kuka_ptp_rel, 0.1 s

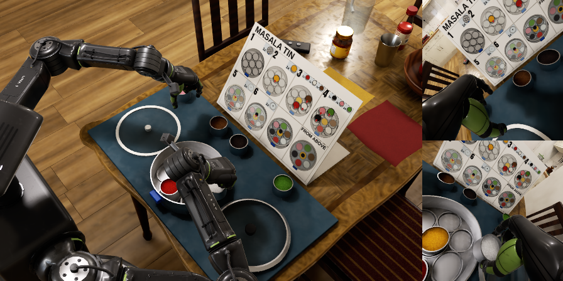R joints 81 44 -69 124 55 -99 76, 460 -150 116, 0 1 -100, 100 -10 0, 34, tips 15 13 125, 16 78 126, 6 45 63, -10 43 56, -22 42 51. L joints 93 38 -84 93 64 -74 53, 585 142 119, -1 0 -100, -100 9 1, 45, tips 15 -6 125, 15 -87 126, 6 -44 74, -10 -40 66, -21 -39 60. Torso joints 255. Base. Camera 38 -652 1158, 38 48 -79, 77 -63 0

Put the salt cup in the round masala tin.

R: PTP_REL {A1 1.53, A2 -2.12, A3 -1.66, A4 1.97, A5 0.86, A6 -1.83, A7 4.16}
R: GRIP(18.4)
L: PTP_REL {A1 0.14, A2 -0.28, A3 0.05, A4 -1.72, A5 -0.02, A6 -0.19, A7 0.10}
L: GRIP(45.0)
SET_torso({t1 -0.8})
